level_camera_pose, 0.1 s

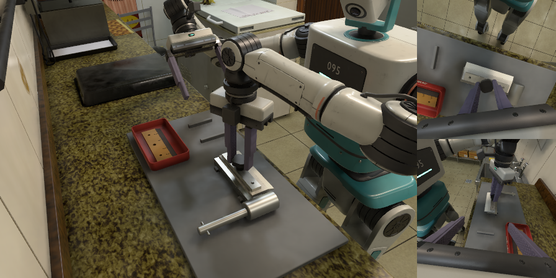R -16 381 783, 33 67 -67, -90 1 -44, 128. L 52 467 573, 0 100 0, 78 0 -62, 35. Base. Camera 543, -3 58 82, 100 5 0
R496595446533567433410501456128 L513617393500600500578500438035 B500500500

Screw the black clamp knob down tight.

L513617393500600500542500409000
